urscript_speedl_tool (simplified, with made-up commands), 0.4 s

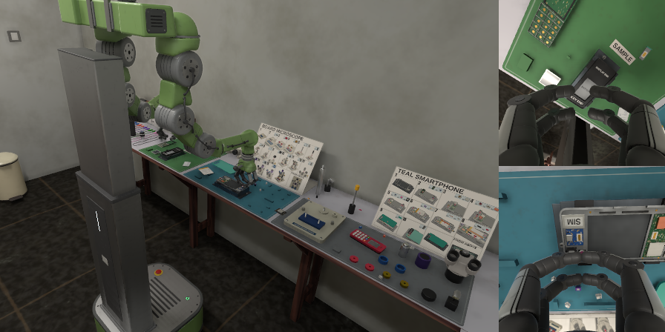R 37 778 1342, 2 100 2, -77 0 64, 0, tips 18 -6 130, 18 6 131, -18 7 131, -18 -7 131. L -426 706 1704, 0 100 0, 100 0 -6, 19, tips 19 17 131, 18 -17 131, -18 -17 131, -18 17 131. Base. Camera 807, 3 45 89, 100 -7 0

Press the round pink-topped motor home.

right: speedl(in_tool([0.006, -0.001, 0.019, 0.00, 0.00, 0.00]), a=5)
right: rq_move(255)
right: set_thumb([0.000, 0.015, -0.007])
right: set_index([0.000, -0.029, -0.019])
right: set_middle([0.000, -0.029, -0.019])
right: set_ring([0.000, 0.029, -0.019])
left: speedl(in_tool([-0.001, -0.002, -0.001, 0.00, 0.00, 0.00]), a=5)
left: rq_move(218)
left: set_thumb([0.000, 0.000, 0.000])
left: set_index([0.000, 0.000, 0.000])
left: set_middle([0.000, 0.000, 0.000])
left: set_ring([0.000, 0.000, 0.000])
set_base([0.000, 0.000, 0.000])
